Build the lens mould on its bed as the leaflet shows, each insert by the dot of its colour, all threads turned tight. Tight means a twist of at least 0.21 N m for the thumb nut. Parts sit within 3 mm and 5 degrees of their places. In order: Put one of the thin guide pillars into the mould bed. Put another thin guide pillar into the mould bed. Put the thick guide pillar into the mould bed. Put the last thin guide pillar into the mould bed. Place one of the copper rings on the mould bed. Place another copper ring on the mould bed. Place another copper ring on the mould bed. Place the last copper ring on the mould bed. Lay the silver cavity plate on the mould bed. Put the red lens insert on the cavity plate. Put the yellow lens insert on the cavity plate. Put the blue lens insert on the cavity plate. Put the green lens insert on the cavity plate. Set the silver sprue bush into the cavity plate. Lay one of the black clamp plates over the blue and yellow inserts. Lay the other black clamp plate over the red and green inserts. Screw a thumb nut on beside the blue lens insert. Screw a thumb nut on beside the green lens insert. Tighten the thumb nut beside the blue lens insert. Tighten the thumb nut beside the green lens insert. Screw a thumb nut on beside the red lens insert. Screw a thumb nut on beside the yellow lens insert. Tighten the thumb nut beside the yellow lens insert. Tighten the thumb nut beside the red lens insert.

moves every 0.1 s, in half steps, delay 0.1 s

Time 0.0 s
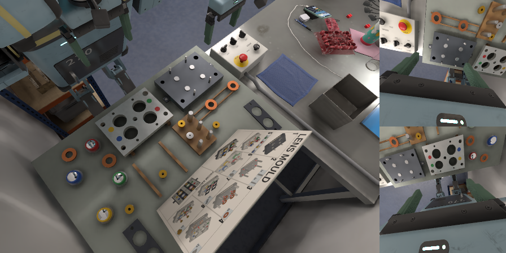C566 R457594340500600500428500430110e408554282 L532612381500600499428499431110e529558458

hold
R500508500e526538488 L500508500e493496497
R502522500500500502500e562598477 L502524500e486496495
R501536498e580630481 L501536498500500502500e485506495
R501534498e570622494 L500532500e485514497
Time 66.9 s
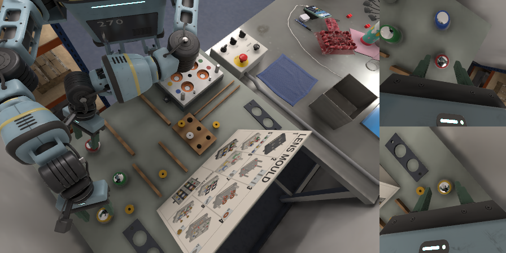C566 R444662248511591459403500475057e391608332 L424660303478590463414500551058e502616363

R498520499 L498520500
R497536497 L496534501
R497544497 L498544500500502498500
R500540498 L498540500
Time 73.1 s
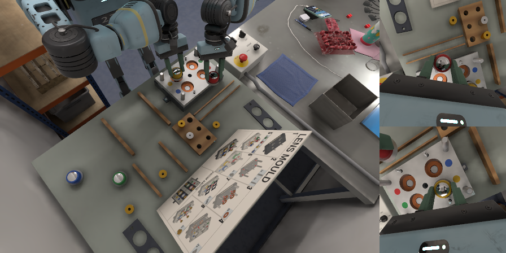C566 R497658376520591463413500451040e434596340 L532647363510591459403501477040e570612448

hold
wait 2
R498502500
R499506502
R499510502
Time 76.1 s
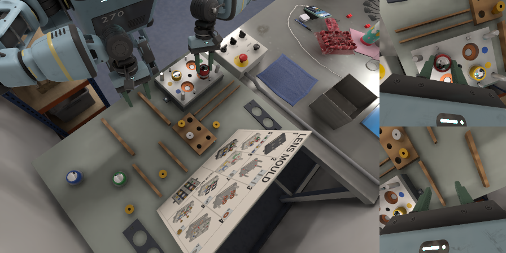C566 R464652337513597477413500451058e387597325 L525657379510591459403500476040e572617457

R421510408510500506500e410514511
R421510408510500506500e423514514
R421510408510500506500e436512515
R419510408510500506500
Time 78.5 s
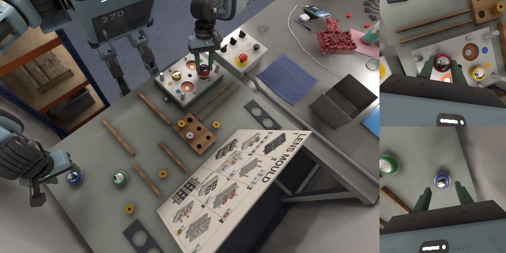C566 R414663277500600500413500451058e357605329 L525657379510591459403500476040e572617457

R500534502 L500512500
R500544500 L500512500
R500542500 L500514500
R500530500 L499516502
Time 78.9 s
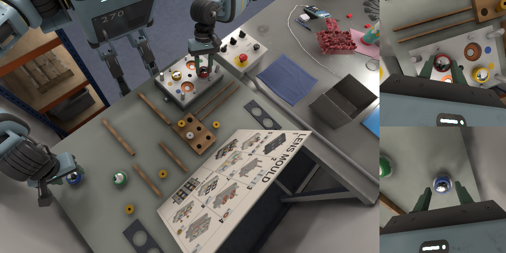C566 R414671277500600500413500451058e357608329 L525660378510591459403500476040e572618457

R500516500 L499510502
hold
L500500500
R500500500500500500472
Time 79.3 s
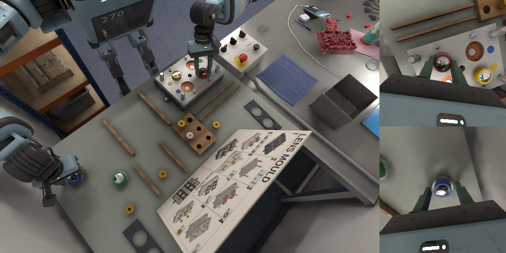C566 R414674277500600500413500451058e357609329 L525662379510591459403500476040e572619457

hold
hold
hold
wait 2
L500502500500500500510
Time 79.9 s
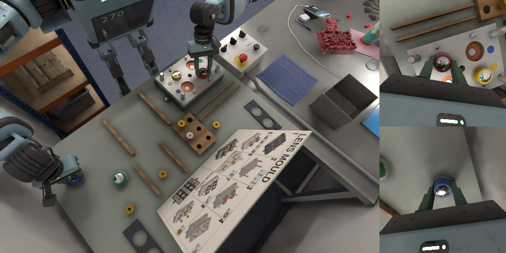C566 R414674277500600500413500451040e357609329 L525662379510591459403500476040e572619457

hold
hold
hold
R502492501 L500492500
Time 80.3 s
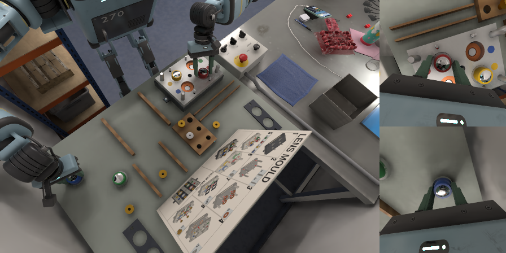C566 R414674277500600500413500451040e357610329 L525662379510591459403500476050e572620457

R505478505 L500480500
R519466518 L501468498500500500493
R539466536 L503458495
R562468555 L510464483502500500500
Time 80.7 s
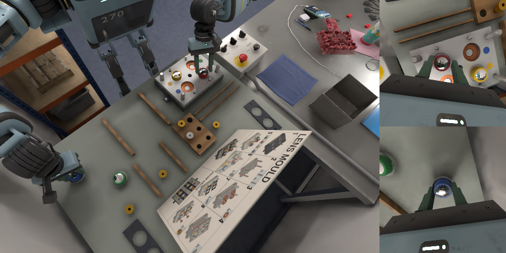C566 R417669280500600500413500451040e357608329 L525657378510591459403500476043e572618457

R583468573e525484492 L520482464506500501500
R591470583e533482490 L534494443509500502500
R597472588e546482487 L546498424511500504500
R597472588e553482488 L551500410513502503500
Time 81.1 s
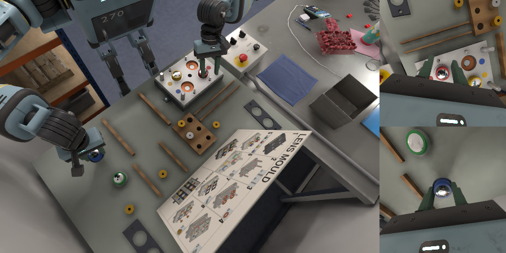C566 R435663297500600499413500451040e362605327 L531653369509593464403500476043e571615452

R596470586e565484487 L553498403515502503500
R597472588e573482489 L554498407515500503500
R595474589e578484492 L548502417513500503500
R597468588e585482496 L539498431508500500500
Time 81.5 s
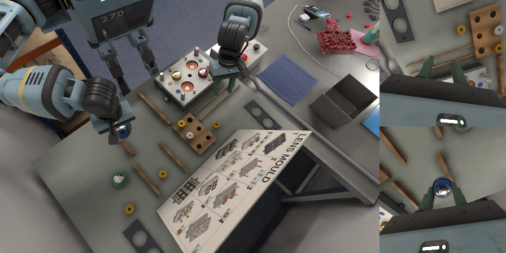C566 R455657316500600500413500451040e376602325 L542653349506597475403500477043e565613437

R595472589e589480502 L528500454506500501500
R594470587 L518496471
R595472589 L509500486502500500500
R597472588 L504500493
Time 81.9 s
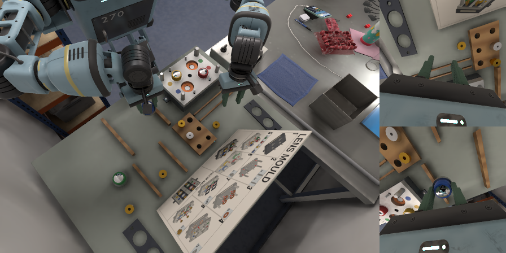C566 R476652335500600500413500451040e397598325 L548653340505598479403500477043e559611427

R597470588 L501500498
R592480587e599484538
R592492585e597488545
R581510574e582500544
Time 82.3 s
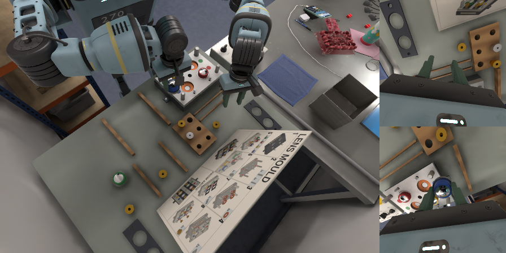C566 R497647355500600500413500451040e420594332 L548653339505598480403500477043e558611426

R560528556e562516535
R536542533e536520520
R515546513
R502540501
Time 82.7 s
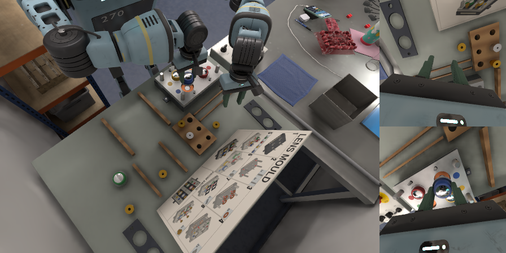C566 R508654366500600500413500451040e435596340 L548653339505598480403500477043e558611426

R500524498
R500510498
hold
hold
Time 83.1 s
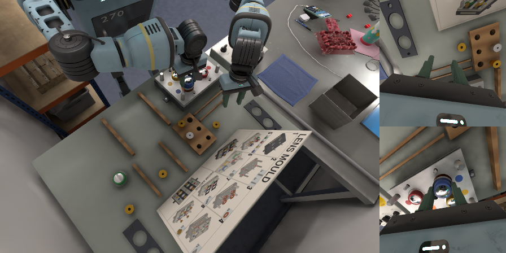C566 R508659365500600500413500451040e435600340 L548653339505598480403500477043e558611426

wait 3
R500504500500500498500
R500510498
R498512499
R500512498
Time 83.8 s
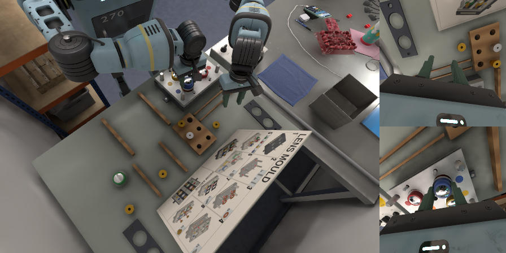C566 R508660365501600500413501451040e435600340 L548653339505598480403500477043e558611426

R500516500498500500500
R500518500
R500512502
R500502500
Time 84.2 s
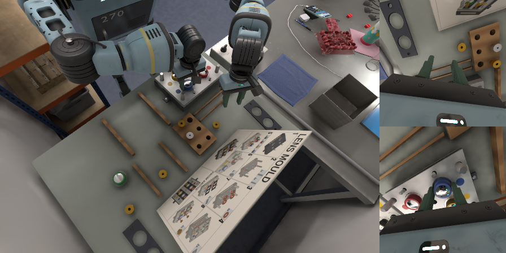C566 R508664365501600499413500451040e435602340 L548653339505598480403500477043e558611426

hold
hold
R500500500500500500510
hold
hold
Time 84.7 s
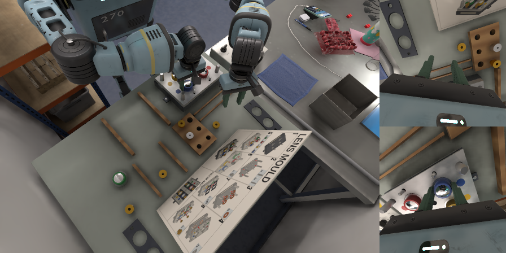C566 R508665365501600499413500451048e435602340 L548653339505598480403500477043e558611426

hold
R500492500
R498478500
R495460495500500500507
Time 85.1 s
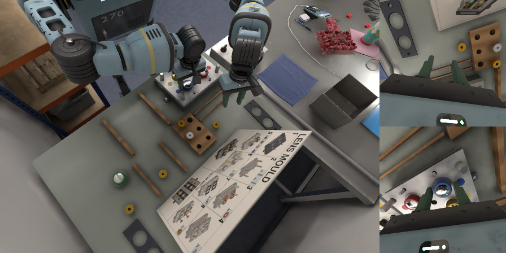C566 R508663365501600499413500451050e435602340 L548653339505598480403500477043e558611426

R490444484
R477444464 L493500496
R459458440 L483502488
R445476416 L465504475
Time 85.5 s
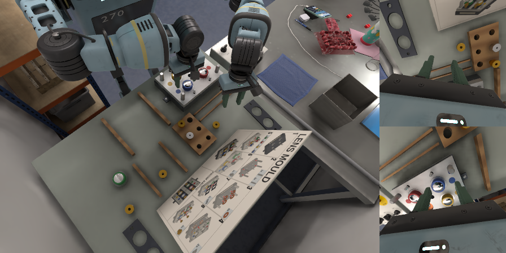C566 R505652360501600499413500451057e432597338 L547653339505598480403500477043e558611425

R436488402502500500500 L444504462
R431498397 L427506449
R430506393e421504471 L412506438e434490439
R432512395e429502478 L405506436
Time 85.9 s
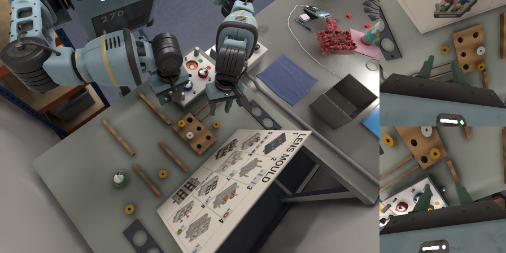C566 R491650338501600500413501451057e416597330 L534654329505598480403500477043e550611417

R432514395 L407504436
R430514395 L419506443
R430516395 L436506455
R433514397 L456510471498498500500
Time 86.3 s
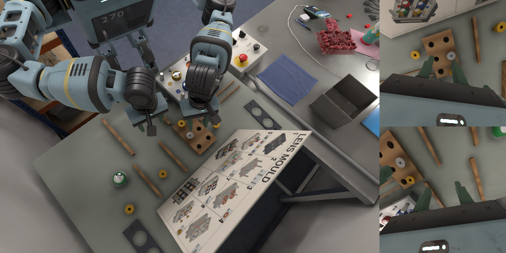C566 R476653315501600500413501451057e400599325 L515656316505598480403500477043e531610403

R432514395 L476520485
R432514395 L492522494
R433514397 L499516496
R439512407 L500506498
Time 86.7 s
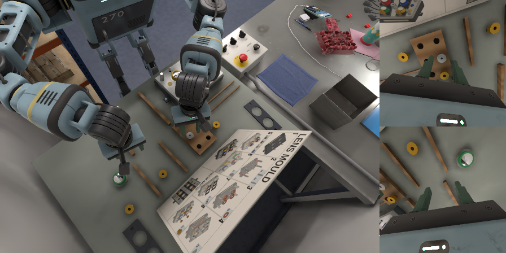C566 R461657291501600500413501451057e391602324 L511659313505598480403500476043e524611400

R449510422
R465514447
R481520472
R493522487
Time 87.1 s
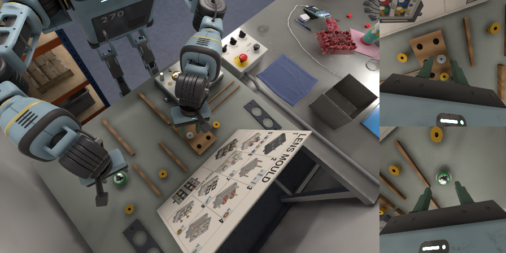C566 R451660276501600500413501451057e390604324 L510660313505598479403500476043e524612399

R499516494
R502510500
hold
hold
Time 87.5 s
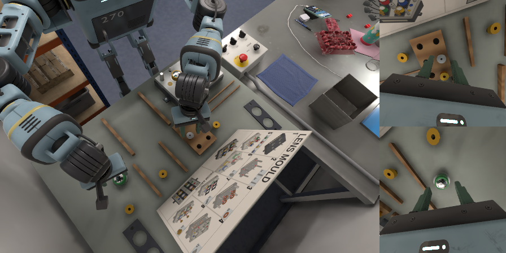C566 R451663275501600500413500451057e390606324 L510660313505598479403500476043e524612399

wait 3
R500508502 L500510502
R500520502502500501500 L500520502
R503534503e508508500 L502534501502500500500
R503544503 L502542501
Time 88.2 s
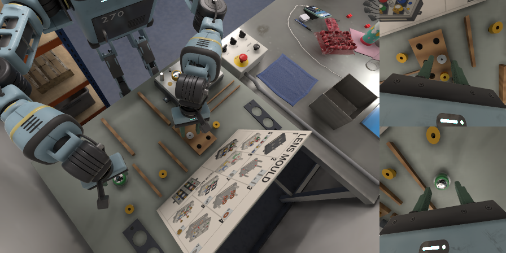C566 R451665276500600500413500451057e390607324 L511662313505598479403500476043e524613400

R500540502 L500540500
R500530500 L498530500
R500516498 L498514500
R500506500
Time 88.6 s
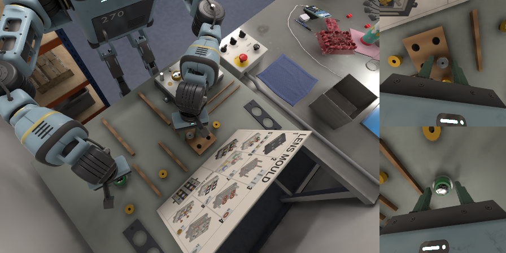C566 R451673276500600501413500451057e391610324 L511670313505598480403500476043e524617400

hold
R500498500500500500472 L500500500500500500472
hold
R500500500
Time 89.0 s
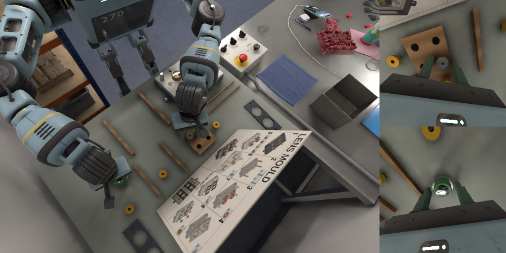C566 R451674276500600501413500451054e391610324 L511670313505598480403500476043e524617400

hold
hold
hold
R500486502
R502470508
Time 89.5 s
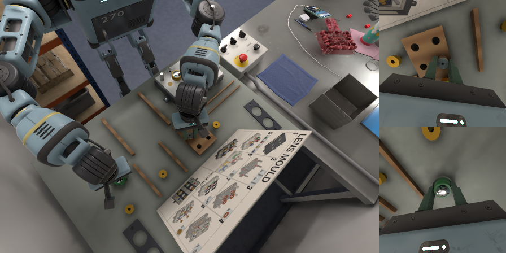C566 R451673276500600501413500451040e391610324 L511670313505598480403500476026e523617400

R508452525
R513446548500502500500 L500500502
R523454579
R528470602500502500500
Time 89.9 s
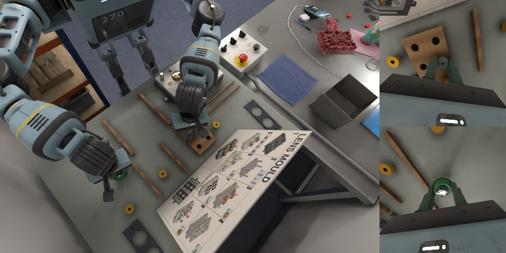C566 R453665282500600500412500452040e388606324 L511670313505598480403500476026e524617400

R531476616500504500500
R532474620
R535474621502502500500e502480501
R535474623502504500500e517478502 Le500496500
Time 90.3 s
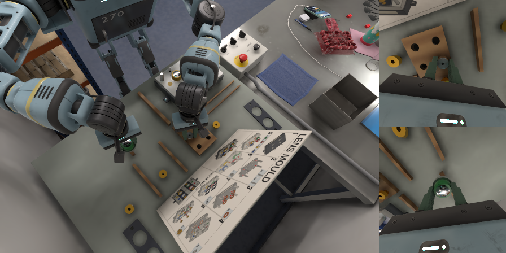C566 R459659306500600500411500454040e384603324 L511670313505598480403500476026e524617400

R535474621e527482502
R535474621500502500500e540480503 L500498500
R533478624e546482504 L498486500
R535474623502504500500e553474506 L499464504
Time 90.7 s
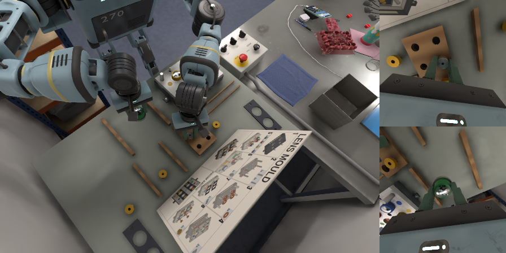C566 R466654332500600500410500455040e389599324 L511670313505598480403500476026e524617400

R535474623 L496438517500496500500
R535474623500502500500 L488424536500492500500
R533478624500502500500 L483436559500486500500
R533486622502504500500 L477458577500482500500e561482533
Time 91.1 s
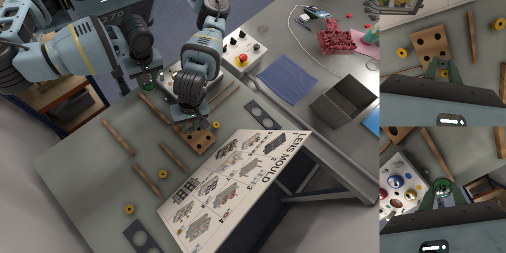C566 R473649359500600500410500457040e403594327 L509659317506598480404501473026e529612402

R533502614 L478480575500484500500e552490531
R528516600500502500500 L483494557500488500500
R519522574500502500500 L490502535502492501500
R513520548 L493502516502494501500
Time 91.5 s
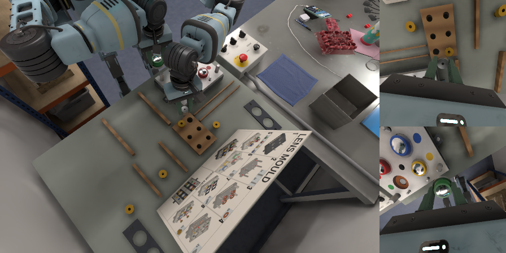C566 R479649384500600500409500459040e421591333 L505653332509598480407501462026e540610408

R506514525 L495500505
R503506512
R501502506
hold
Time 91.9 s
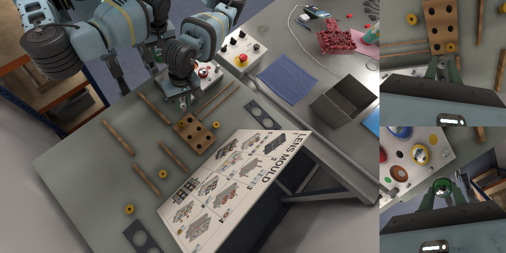C566 R481653391500600500408500460040e427592336 L504653334509598481408500460026e541610409

hold
L500500500
B500500501
B504499509
B512498524
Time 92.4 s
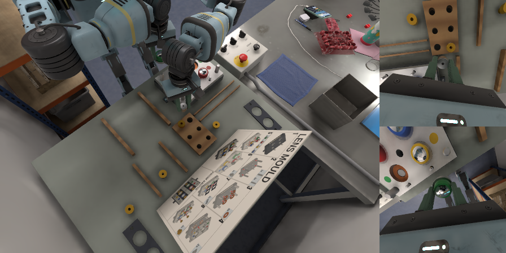C566 R481653391500600500409500459040e427593336 L504653334509598481408500460026e541610409

B520496541
B526495554
B529495563
B531495566
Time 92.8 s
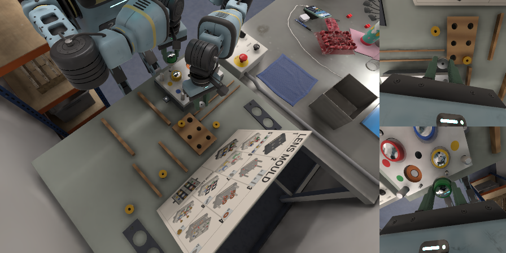C566 R493653390500600500415500448040e444593330 L524653337511598483415500448026e548610415

B530495564
B527495557
B521496545
B514497530
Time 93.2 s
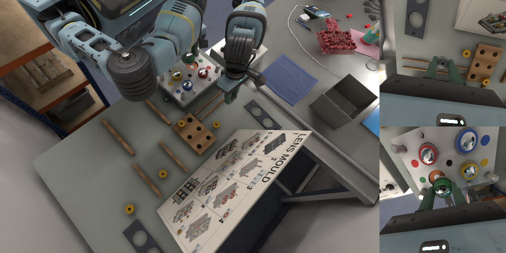C566 R510653391500600500426500433040e473593323 L550653344514598485426500433026e560610426

B505499513
L497498503500500498500
hold
hold
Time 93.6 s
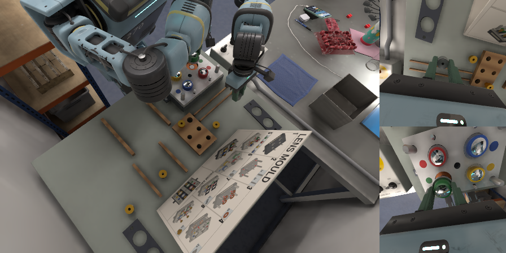C566 R513653393500600500429500430040e482593322 L555653347515598485428501430026e563610430

hold
hold
R500496500 L500498500
hold
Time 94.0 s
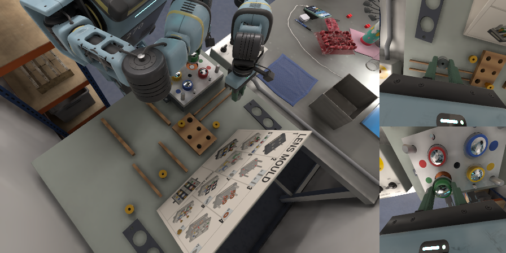C566 R513653392500600500428500430040e482593322 L555653347515598485428501430026e562610430

hold
hold
R500508500
R502518500
R502522500
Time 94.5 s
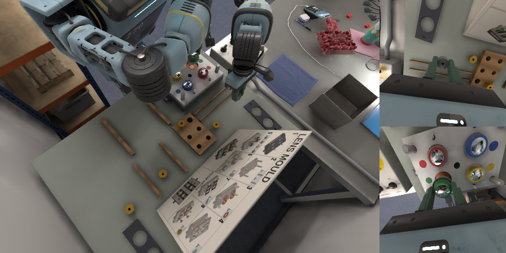C566 R513654392500600500428500430040e482593322 L555653347515598485428501430026e562610430

R500520500
R498514500
R500506500
R500502500
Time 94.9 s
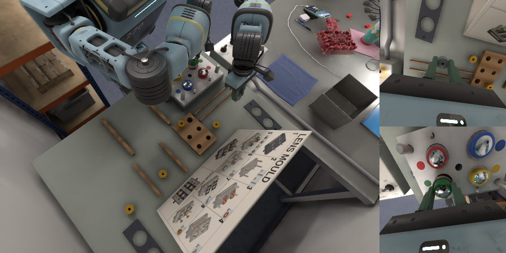C566 R513658392500600500429500430040e483596322 L555653347515598485428501430026e562610430

hold
hold
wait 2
R500502498498502499500
R497508497
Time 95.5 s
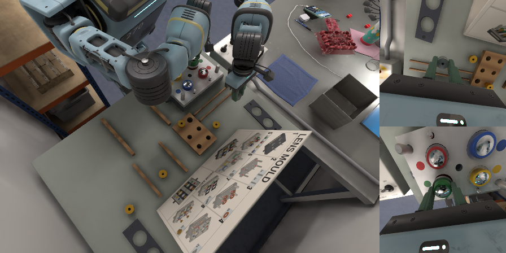C566 R513659392500600500429500430040e483596322 L555653347515598485428501430026e562610430

R498512499498500499500
R500512498
R500514500
R500516500
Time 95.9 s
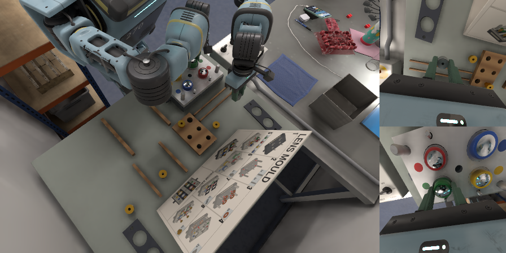C566 R513662392501600499428500430040e483597322 L555653347515598485428501430026e562610430

R500510500
R500502500
hold
hold
R500498500
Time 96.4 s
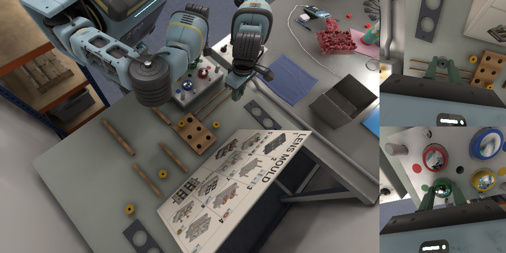C566 R513664392501600499428500430040e483598322 L555653347515598485428501430026e562610430

hold
hold
hold
R500500500500500500510
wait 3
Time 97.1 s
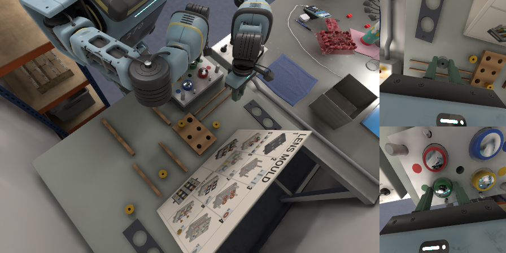C566 R513664392501600499428500430050e483598322 L555653347515598485428501430026e562610430

R500494500
R498482499
R496466491500506500524
R492450475500514500500
R487448454500526500500
